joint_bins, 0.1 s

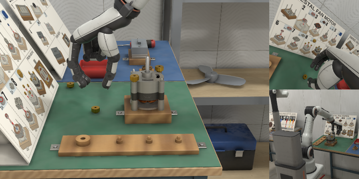R joints 0 20 94 -36 40 31, 741 -32 91, -1 0 -100, 92 -40 -1, 38, tips 21 37 176, 34 95 178, 8 96 178, -14 57 94, -30 55 84. Torso joints 397. Camera 729 882 450, -9 -92 -39, -100 10 0

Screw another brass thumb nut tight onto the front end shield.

128 132 131 124 121 136 71 128 128 128 128 128 128 128 128 128 128 128 128 128 128 128 128
